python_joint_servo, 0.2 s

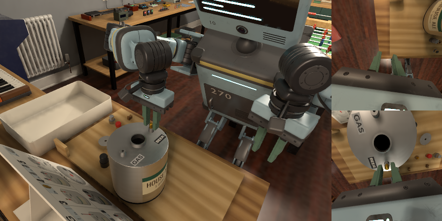R joints 141 28 -89 93 -73 99 -115, 515 -119 1024, 1 -1 -100, 1 -100 1, 22. L joints 151 39 -92 100 -65 102 -132, 476 184 1076, 0 0 -100, -27 -96 -1, 30. Torso joints 342. Base. Camera 889 169 1432, -67 -43 -61, -57 82 5
right.servo_j([2.461, 0.489, -1.560, 1.619, -1.269, 1.729, -2.002])
right.gripper.move(0.022)
left.servo_j([2.630, 0.678, -1.602, 1.745, -1.130, 1.783, -2.309])
left.gripper.move(0.030)
torso.move(0.342)
base.move(0.000, 0.000, 0.000)

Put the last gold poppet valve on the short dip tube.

right.servo_j([2.480, 0.492, -1.545, 1.610, -1.252, 1.754, -2.006])
left.servo_j([2.631, 0.678, -1.602, 1.746, -1.129, 1.783, -2.308])
